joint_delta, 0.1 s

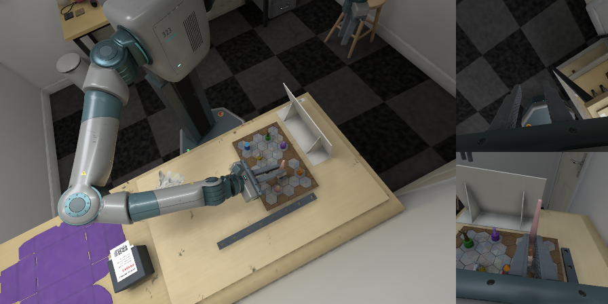R joints 76 58 -97 109 -64 15 137, 639 -140 979, 40 80 -45, 90 -44 0, 12. L joints 110 76 -118 102 93 -80 65, 519 537 977, 1 -1 -100, 64 -77 1, 42. Torso joints 742. Base. Camera 720 -365 1700, -34 22 -91, 77 63 -14

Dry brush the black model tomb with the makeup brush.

R517493475506480483526489
